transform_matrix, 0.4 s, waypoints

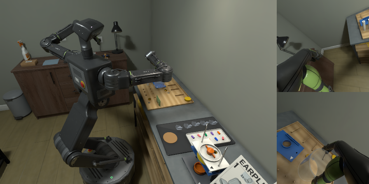R 569 -121 194, 0 0 -100, 93 -38 0, 87, tips 15 -4 125, 24 101 126, 6 96 125, -10 42 56, -22 42 51. L 314 484 384, 0 0 -100, -100 0 0, 96, tips 15 12 123, 21 -106 124, 4 -106 125, -13 -107 122, -28 -104 102. Base. Camera -376 -891 815, 56 62 -55, 73 -68 -3
right matrix: 0.378 0.926 -0.001 0.569 0.926 -0.378 -0.004 -0.121 -0.004 0.000 -1.000 0.194; gripper: 0.087; thumb: 0.015 -0.004 0.125; index: 0.024 0.101 0.126; middle: 0.006 0.096 0.125; ring: -0.010 0.042 0.056; little: -0.022 0.042 0.051
left matrix: 0.000 -1.000 -0.001 0.314 -1.000 0.000 -0.001 0.484 0.001 0.001 -1.000 0.384; gripper: 0.096; thumb: 0.015 0.012 0.123; index: 0.021 -0.106 0.124; middle: 0.004 -0.106 0.125; ring: -0.013 -0.107 0.122; little: -0.028 -0.104 0.102
base: 0.000 0.000 0.000

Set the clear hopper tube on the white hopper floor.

right matrix: 0.378 0.926 -0.005 0.529 0.926 -0.378 -0.005 -0.188 -0.007 -0.002 -1.000 0.250; gripper: 0.072; thumb: 0.015 0.009 0.126; index: 0.023 0.095 0.127; middle: 0.006 0.088 0.125; little: -0.021 0.041 0.051
left matrix: 0.000 -1.000 -0.001 0.314 -1.000 0.000 -0.002 0.484 0.002 0.001 -1.000 0.384
